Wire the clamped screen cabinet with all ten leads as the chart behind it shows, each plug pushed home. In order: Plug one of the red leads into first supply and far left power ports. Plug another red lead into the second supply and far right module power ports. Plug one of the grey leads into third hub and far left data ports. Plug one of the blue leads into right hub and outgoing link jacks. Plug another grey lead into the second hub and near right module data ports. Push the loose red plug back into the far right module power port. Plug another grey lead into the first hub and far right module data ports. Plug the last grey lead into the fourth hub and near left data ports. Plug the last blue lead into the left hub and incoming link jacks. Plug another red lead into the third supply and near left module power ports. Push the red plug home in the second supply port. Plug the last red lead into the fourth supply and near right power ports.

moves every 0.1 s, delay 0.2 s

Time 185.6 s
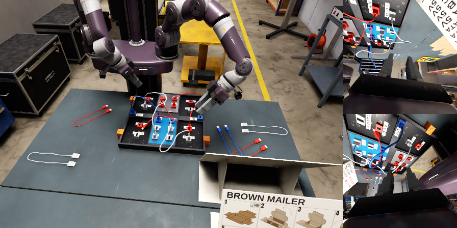C544 R463647451543587523451501587036e416547483 L528646404434574487504487401036e532563459

hold
hold
hold
hold
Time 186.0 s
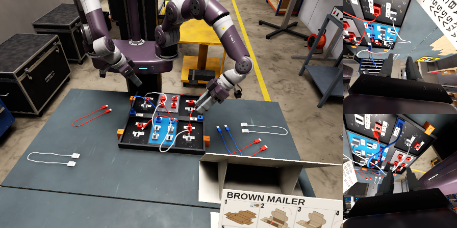C544 R462647452543587523451501587036e416548483 L528645405434574487504487401036e532564459

hold
hold
R504493488495498504500 L499497503500501500500
R510491474489496508500 L498495506501502499500
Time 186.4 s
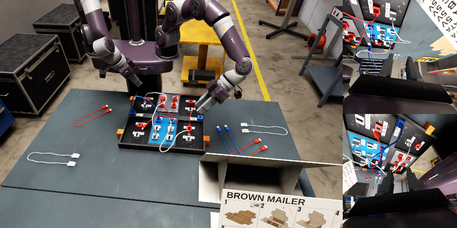C544 R462647452543587523451502587036e416547483 L528645405434574487504486401036e531563459

R514506466487497513500 L497494510502504499500
R513526464487498517500 L495494514503505500500
R509544471489497520500 L495496516504505501500
R504555482491497521500 L494497516505505501500
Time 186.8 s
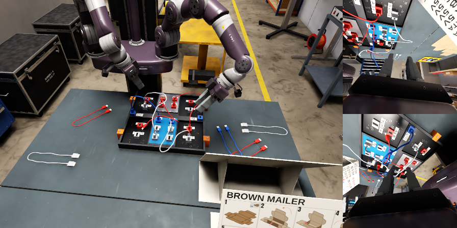C544 R467648440529595512447506584036e424550478 L527644408435575491500488401036e531562460

R500560487491498519500 L493498517505505501500
R497558489490498517500 L493499517505505501500
R496546493491498512500 L494502515505504501500
R497531496493498508500 L495504511504503501500
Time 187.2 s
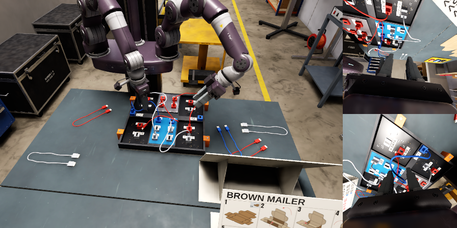C544 R468671432500600500442500581036e439566469 L525643414433574501493495400036e530561461

R498515498 L497502507
hold
hold
hold
